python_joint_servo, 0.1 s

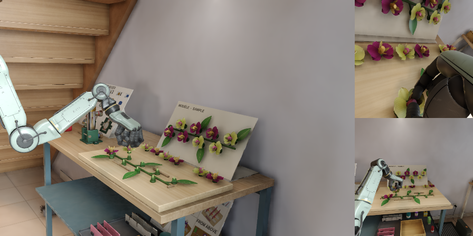R joints -14 12 114 -25 -97 34, 603 58 74, 0 0 -100, 87 -49 0, 1, tips 22 41 129, 25 67 131, 8 54 75, -13 51 67. Torso joints 631. Camera 424 -1309 481, 26 95 -19, 96 -26 5
arm.servo_j([-0.248, 0.206, 1.989, -0.437, -1.687, 0.598])
arm.gripper.move(0.001)
arm.move_thumb(0.022, 0.041, 0.129)
arm.move_index(0.025, 0.067, 0.131)
arm.move_middle(0.008, 0.054, 0.075)
arm.move_ring(-0.013, 0.051, 0.067)
torso.move(0.631)

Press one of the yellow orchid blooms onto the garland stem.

arm.servo_j([-0.247, 0.198, 1.979, -0.436, -1.669, 0.606])
arm.gripper.move(0.000)
arm.move_thumb(0.023, 0.047, 0.126)
arm.move_index(0.026, 0.061, 0.128)
arm.move_middle(0.008, 0.053, 0.076)
arm.move_ring(-0.013, 0.051, 0.068)
